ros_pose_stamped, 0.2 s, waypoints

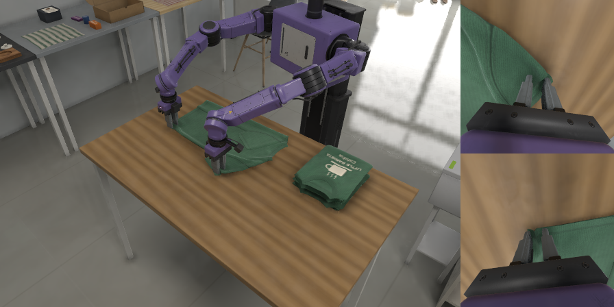R 644 -195 15, 0 0 -100, -97 -25 0, 22. L 636 166 15, 0 0 -100, 97 25 0, 22. Base. Camera 1159 1025 941, -42 -63 -65, -82 57 -2
right_pose: {position: {x: 0.6436, y: -0.1954, z: 0.0148}, orientation: {x: 0.791, y: -0.612, z: 0.000, w: 0.000}}
right_gripper: {position: 0.0218}
left_pose: {position: {x: 0.6355, y: 0.1655, z: 0.0148}, orientation: {x: 0.611, y: 0.792, z: 0.001, w: 0.002}}
left_gripper: {position: 0.0224}
base: {forward: 0.0000, left: 0.0000, turn_left: 0.000}

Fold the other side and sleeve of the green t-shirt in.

right_pose: {position: {x: 0.6419, y: -0.1962, z: 0.0126}, orientation: {x: 0.791, y: -0.612, z: -0.001, w: -0.002}}
right_gripper: {position: 0.0178}
left_pose: {position: {x: 0.6350, y: 0.1653, z: 0.0125}, orientation: {x: 0.613, y: 0.790, z: 0.001, w: -0.001}}
left_gripper: {position: 0.0184}
base: {forward: 0.0000, left: 0.0000, turn_left: -0.001}
